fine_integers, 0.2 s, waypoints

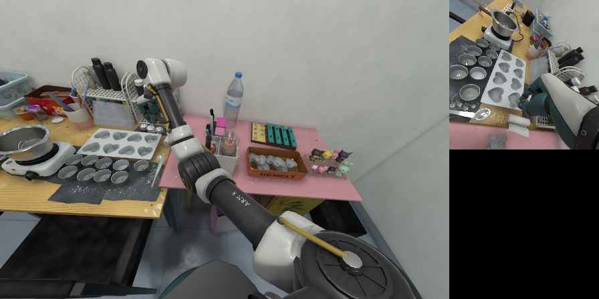R 710 -166 156, -2 1 -100, 80 60 -1, 0, tips 15 41 125, 17 55 126, 6 44 70, -10 41 62, -22 40 57. Base. Head -38 36. Camera 169 -56 543, 49 -50 -72, -60 -79 13
70973,-16618,15572,-13869,-27931,62,0,1536,4112,12473,1658,5504,12570,621,4353,7032,-993,4096,6248,-2153,4003,5656,0,0,0,-6612,6283

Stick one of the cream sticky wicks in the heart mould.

70797,-12308,11991,-13948,-28089,-25,0,1597,4486,12369,1711,5126,12457,616,4342,7094,-999,4114,6234,-2123,4003,5655,2,8,0,-6605,6282
